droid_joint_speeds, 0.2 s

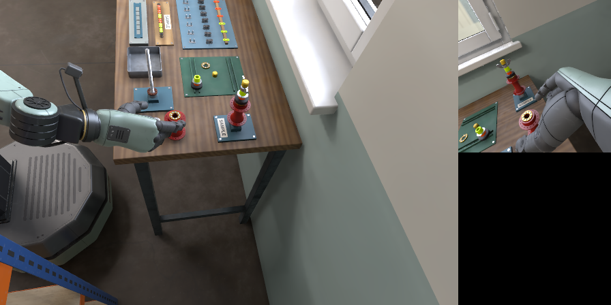R joints 49 0 92 57 -62 -2, 552 -211 891, 52 64 -57, 76 -65 -2, 58, tips 20 4 149, 20 108 150, 8 53 90, -13 49 80. Torso joints 724. Base. Camera 529 -666 1467, 23 48 -85, 96 -24 13

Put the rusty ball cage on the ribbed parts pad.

[-0.16, -0.03, 0.23, -0.24, -0.20, -0.13, 0.62, 0.000, 0.029, -0.020, 0.000, -0.035, -0.038, 0.000, 0.000, 0.000, 0.000, 0.000, 0.000, 0.000, 0.000, 0.000, 0.00]
